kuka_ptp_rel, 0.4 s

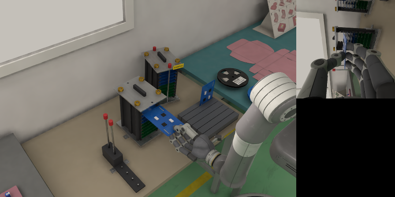R joints -77 55 -9 131 -139 97 -21, 466 309 956, 100 0 -7, -7 0 -100, 0, tips 0 -11 175, 30 8 177, 0 8 177, -30 8 177. Torso joints 795. Base. Camera -54 920 1826, 57 -49 -66, -64 -77 1

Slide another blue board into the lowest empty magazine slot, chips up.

PTP_REL {A1 0.95, A2 -0.26, A3 -0.63, A4 0.26, A5 -1.49, A6 -0.99, A7 1.07}
GRIP(0.1)
